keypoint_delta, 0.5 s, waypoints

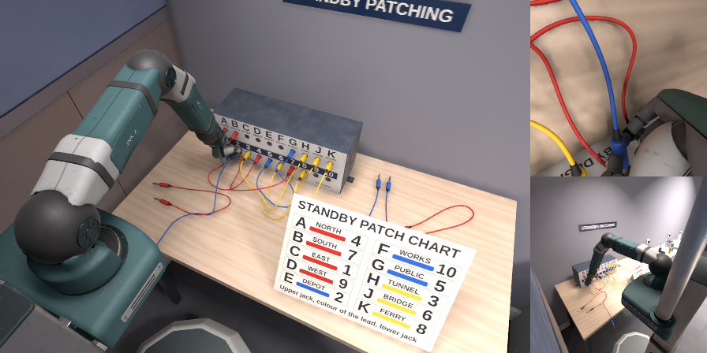R -141 912 893, 70 61 36, -71 63 31, 1, tips 19 35 105, 18 57 108, 6 45 62. Base. Camera 963, -3 76 65, 100 5 0

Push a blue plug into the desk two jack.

R506504508499490515506485513t502522487i505479485m500500500
